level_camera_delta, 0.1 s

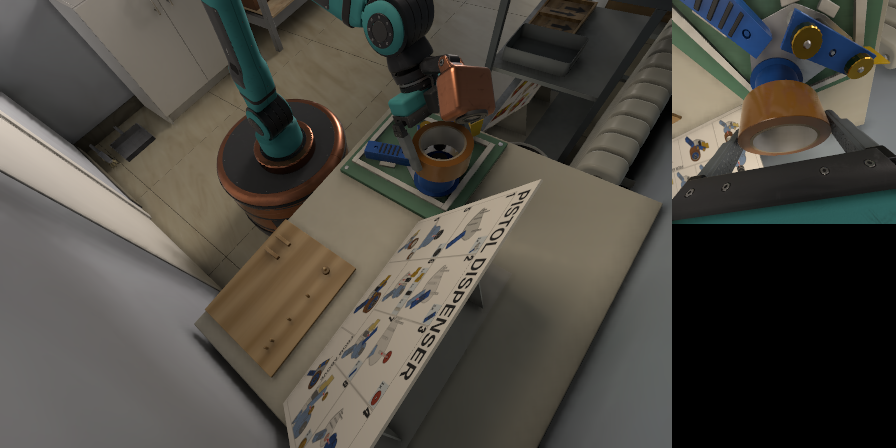R 104 489 404, 29 85 -44, 82 1 57, 107. Camera 605, -17 87 47, 98 19 0

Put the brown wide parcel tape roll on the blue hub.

R500501499500500500490
